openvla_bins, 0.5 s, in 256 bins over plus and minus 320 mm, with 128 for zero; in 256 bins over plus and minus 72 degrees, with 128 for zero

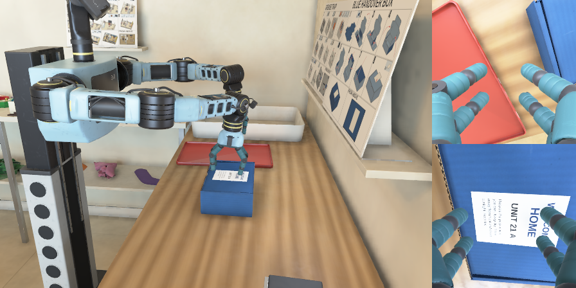R 38 77 1180, -11 93 35, 98 15 -10, 75, tips 18 -46 131, 19 46 131, -19 46 131, -19 -45 131. L 78 -44 1339, 9 94 34, -51 33 -79, 34, tips 19 25 131, 19 -25 131, -19 -25 131, -19 25 131. Base. Camera 592, 1 -94 -35

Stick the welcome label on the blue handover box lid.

132 135 130 127 131 121 170 128 128 128 128 128 128 128 128 128 128 128 128 128 128 128 128 128 128 79 128 128 128 128 128 128 128 128 128 128 128 128 128 128 128
